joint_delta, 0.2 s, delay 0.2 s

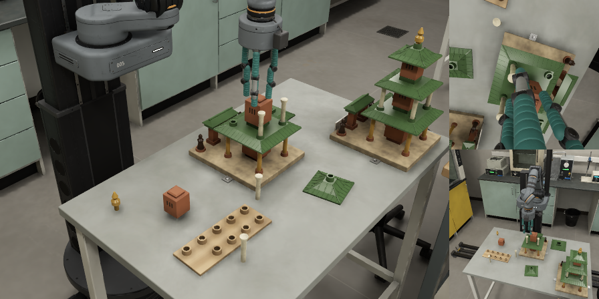R joints -54 53 24 105 -17 60 14, 505 127 238, 0 -1 -100, -49 -87 1, 49. Torso joints 828. Camera 1225 -765 856, -56 60 -57, 73 68 0

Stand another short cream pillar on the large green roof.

R585480649417524419460483
